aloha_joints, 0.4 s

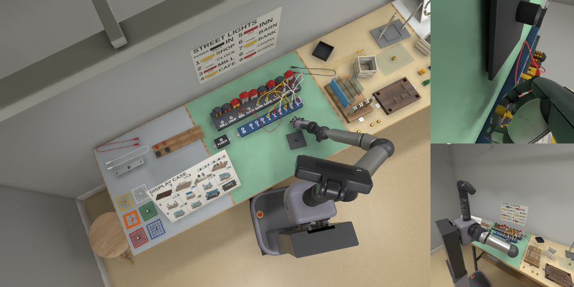R joints 58 62 79 103 -44 13 -131, 511 -145 18, 79 -9 -60, 12 99 1, 5, tips 16 26 90, 15 49 92, 5 38 53, -9 36 47. Torso joints 819. Base. Camera -15 272 1687, 28 3 -96, -20 -98 -9
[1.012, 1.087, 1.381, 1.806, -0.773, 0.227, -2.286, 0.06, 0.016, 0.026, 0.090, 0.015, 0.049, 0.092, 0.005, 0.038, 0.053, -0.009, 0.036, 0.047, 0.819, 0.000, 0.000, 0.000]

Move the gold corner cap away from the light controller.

[0.943, 1.056, 1.430, 1.758, -0.850, 0.223, -2.238, 0.00, 0.016, 0.030, 0.089, 0.016, 0.044, 0.089, 0.005, 0.038, 0.054, -0.009, 0.036, 0.048, 0.819, 0.000, 0.000, 0.000]
